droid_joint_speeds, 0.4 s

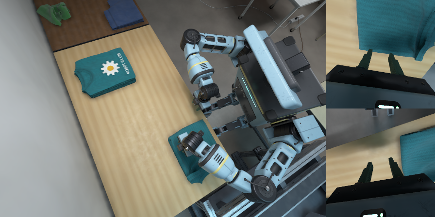R joints 118 24 -92 120 90 -89 87, 378 -49 118, 0 0 -100, -16 99 0, 46. L joints 125 33 -102 93 97 -83 67, 541 168 119, -1 0 -100, -15 99 1, 46. Torso joints 399. Base. Camera 773 195 1005, -20 -29 -94, -96 26 12

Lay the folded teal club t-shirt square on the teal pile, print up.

[-0.14, -0.32, -0.06, -0.10, -0.15, 0.15, 0.12, 0.58, -0.08, -0.41, -0.09, -0.39, -0.02, 0.03, 0.14, 0.58, -0.001, 0.000, 0.000, 0.000]
